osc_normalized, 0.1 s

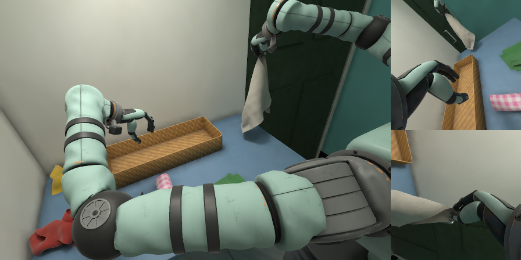R 600 -84 1152, 22 -52 -82, 95 31 6, 0, tips 14 41 102, 17 51 105, 3 44 104. L 520 415 1021, 8 -15 -99, -49 85 -17, 39, tips 13 -13 104, 18 -65 105, 3 -66 105. Base. Camera -24 461 1370, 77 -30 -56, -41 -91 -8

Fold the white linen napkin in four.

[0.002, -0.002, 0.000, -0.069, 0.012, 0.022, 1.00, 0.000, 0.000, 0.000, 0.000, 0.000, 0.000, 0.000, 0.000, 0.000, 0.000, 0.000, 0.000, 0.000, 0.000, 0.000, 0.03, 0.000, 0.000, 0.000, 0.000, 0.000, 0.000, 0.000, 0.000, 0.000, 0.000, 0.000, 0.000]
